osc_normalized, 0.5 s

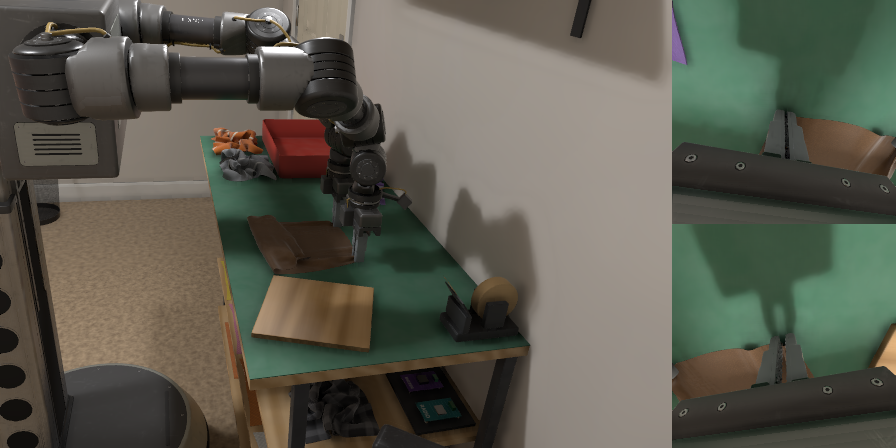R 594 -132 13, 0 0 -100, -2 -100 0, 7. L 594 32 13, 0 0 -100, -2 -100 0, 2. Base. Camera 212 -1134 608, 28 85 -44, 96 -27 8

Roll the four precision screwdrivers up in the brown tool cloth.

[-0.012, -0.003, 0.062, 0.000, 0.000, 0.000, 0.90, -0.011, 0.006, 0.056, 0.000, 0.000, 0.000, 1.00, 0.000, 0.000, 0.000]
